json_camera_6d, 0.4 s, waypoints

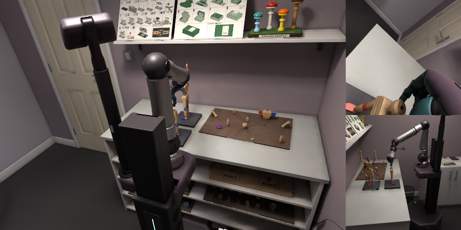R -11 -65 1342, 20 73 65, -83 -22 51, 13, tips 16 26 124, 16 65 126, 7 45 63, -10 43 56, -22 42 51. Base. Camera 859, -10 -86 -50
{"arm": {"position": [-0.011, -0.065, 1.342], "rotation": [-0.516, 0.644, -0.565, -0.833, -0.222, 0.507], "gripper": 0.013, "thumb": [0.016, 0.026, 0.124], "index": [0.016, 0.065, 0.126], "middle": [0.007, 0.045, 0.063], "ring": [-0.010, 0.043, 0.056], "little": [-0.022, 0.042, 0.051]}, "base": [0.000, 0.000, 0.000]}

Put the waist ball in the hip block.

{"arm": {"position": [-0.010, -0.059, 1.346], "rotation": [-0.516, 0.648, -0.561, -0.833, -0.227, 0.504], "gripper": 0.000, "thumb": [0.017, 0.042, 0.120], "index": [0.018, 0.049, 0.121], "middle": [0.007, 0.045, 0.063], "ring": [-0.010, 0.043, 0.056], "little": [-0.021, 0.041, 0.051]}, "base": [0.000, 0.000, 0.000]}
